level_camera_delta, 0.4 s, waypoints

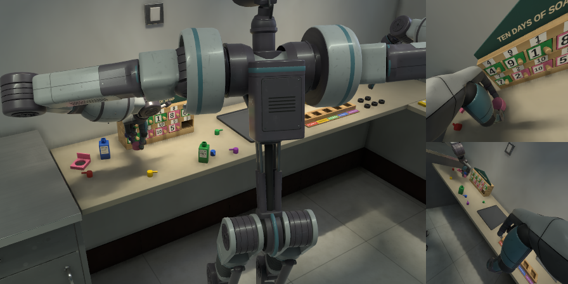R 600 572 1521, 0 100 -1, -85 0 52, 44, tips 21 13 153, 21 102 155, 9 54 93. L -296 822 1436, 1 100 0, 75 -1 -66, 19, tips 22 -30 153, 23 -83 154, 9 -56 79. Camera 897, 1 49 87, 100 -2 0

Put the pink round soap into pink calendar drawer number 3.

R500500500500500500501t500499500i500500500m500500500 L360499402500468501485t502483496i503516496m500500500
